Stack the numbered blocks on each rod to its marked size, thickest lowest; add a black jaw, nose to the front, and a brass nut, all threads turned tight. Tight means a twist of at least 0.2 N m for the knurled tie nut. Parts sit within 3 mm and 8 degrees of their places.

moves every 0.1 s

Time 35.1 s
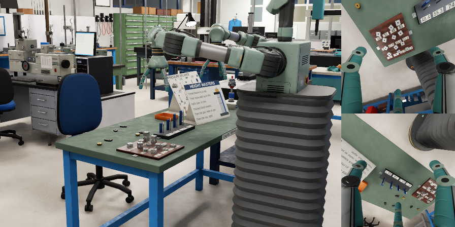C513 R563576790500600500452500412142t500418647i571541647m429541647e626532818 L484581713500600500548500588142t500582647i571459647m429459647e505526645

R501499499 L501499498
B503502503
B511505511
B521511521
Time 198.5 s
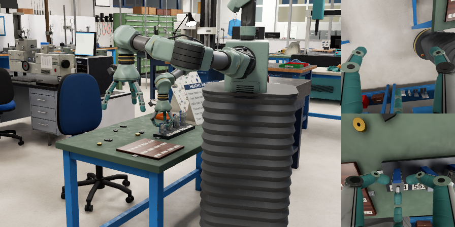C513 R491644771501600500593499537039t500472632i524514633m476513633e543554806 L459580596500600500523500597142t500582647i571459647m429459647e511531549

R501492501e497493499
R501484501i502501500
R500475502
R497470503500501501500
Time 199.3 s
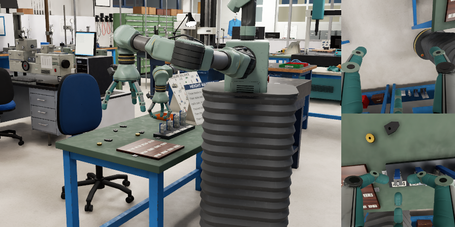C513 R485633775500600500593500535044t500470632i526515633m474515633e543547806 L459580596500600500523500597142t500582647i571459647m429459647e511531549

R458501531500505500500
R455504533500505500500
R458506531500505501500
R464510527500504501500
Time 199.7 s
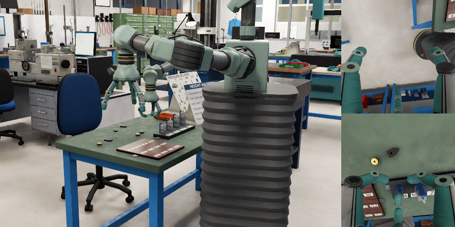C513 R473634784501600500595499531044t500470632i526515633m474515633e535549801 L459580596500600500523500597142t500582647i571459647m429459647e511531549

R474518520500503501500
R482525514
R490530508
R496529504501501501500
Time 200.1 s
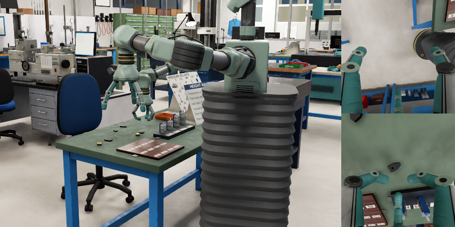C513 R464642790501600499596500528044t500470632i526515633m474515633e529555796 L459580596500600500523500597142t500582647i571459647m429459647e511531549

R499525501
R501519501
R501511500
R502505500500500500500
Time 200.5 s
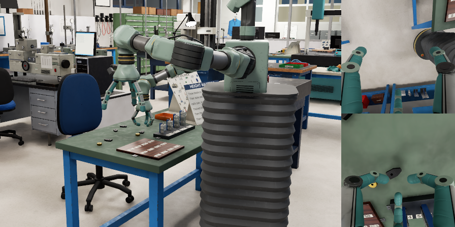C513 R463649791500600500596500527044t500470632i526515633m474515633e528560794 L459580596500600500523500597142t500582647i571459647m429459647e511531549

hold
hold
hold
R498503502
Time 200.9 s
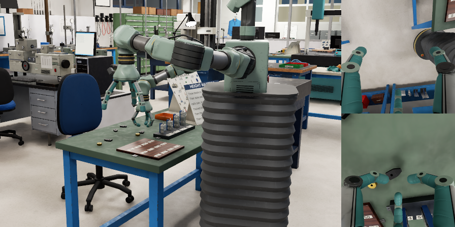C513 R463649791500600500596500527044t500470632i526515633m474515633e528560793 L459580596500600500523500597142t500582647i571459647m429459647e511531549

R494507503500499500500
R493512503
R494514502
R497516501
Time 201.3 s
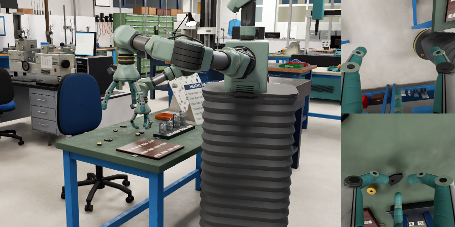C513 R461653792501600500596499528044t500470632i526515633m474515633e525563790 L459580596500600500523500597142t500582647i571459647m429459647e511531549

R499517500
R501515500
R501512500
R502507500
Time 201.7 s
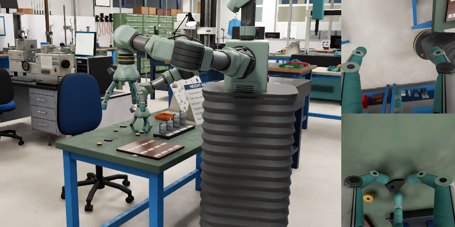C513 R461659792501600500596499528044t500470632i526515633m474515633e524567787 L459580596500600500523500597142t500582647i571459647m429459647e511531549

R501503500
hold
Rt500505500i496498500m504497500
Rt500506500
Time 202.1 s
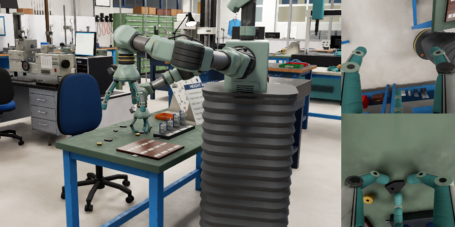C513 R460659792500600500596500528040t500473632i524514633m476514633e524568786 L459580596500600500523500597142t500582647i571459647m429459647e511531549

Ri496497500m504497500
Rt500504500i496497500m504497500
Ri496498500m504498500
Rt500502500i496498500m504498500
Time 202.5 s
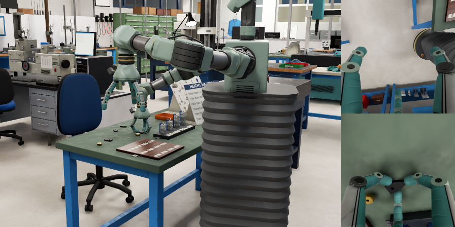C513 R460659792500600500596500528030t500477632i520511633m480511633e524568786 L459580596500600500523500597142t500582647i571459647m429459647e511531549

Rt500503500i496498500m504498500
Rt500503500i500501500m500501500
Rt500500499i498499498m502499498
Rt500501498i495497497m505497497
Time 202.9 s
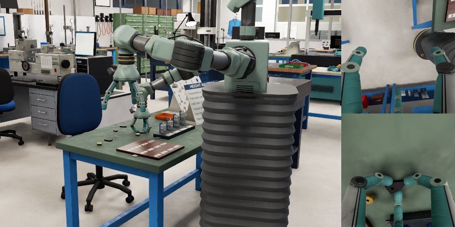C513 R460659792500600500596500528028t500479633i519511633m481511633e524568786 L459580596500600500523500597142t500582647i571459647m429459647e511531549

hold
Rt500503499
hold
Ri497499499
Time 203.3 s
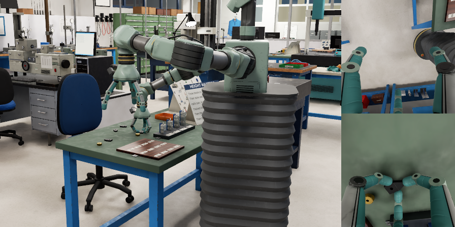C513 R460659792500600500596500528026t500478632i517509632m482511632e524568786 L459580596500600500523500597142t500582647i571459647m429459647e511531549

Rt500502499i499500500m503497499
hold
hold
R502495500i498499499
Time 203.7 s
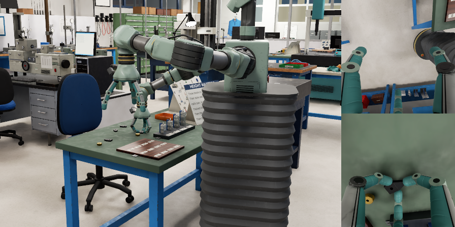C513 R460659792500600500596500528026t500478632i517510632m482511633e524568786 L459580596500600500523500597142t500582647i571459647m429459647e511531549

R502491500
R502484500
R502477500m503496498
R501466500
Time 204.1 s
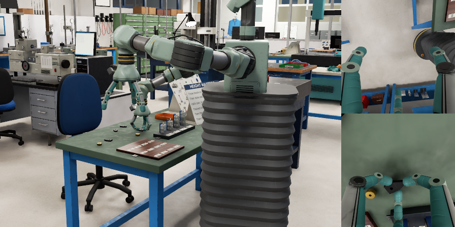C513 R461655792500600500596500528026t500478632i517510632m482510633e524566788 L459580596500600500523500597142t500582647i571459647m429459647e511531549

R502458500
R502452500
R503452499500501500500t500503498
R505458498500505500500i498499499m503496497
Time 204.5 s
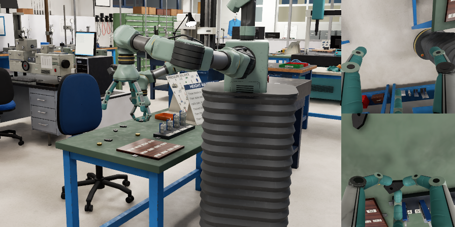C513 R461640791500600500596500528026t500477632i517510632m482510633e527556793 L459580596500600500523500597142t500582647i571459647m429459647e511531549

R508466495500511500500
R513477493500518500500
R517486489499525500500
R522492487499533500500t500504498
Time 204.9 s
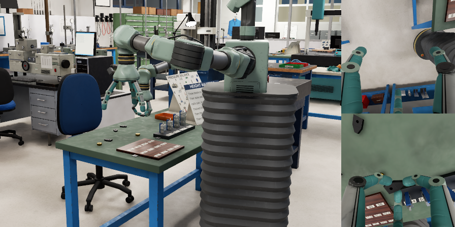C513 R464633789500600500600500508026t500477632i517509632m482510632e530550797 L459580596500600500523500597142t500582647i571459647m429459647e511531549

R526496483499540500500m504496497
R529497482500545500500
R530498480500547499500
R530498480500548499500
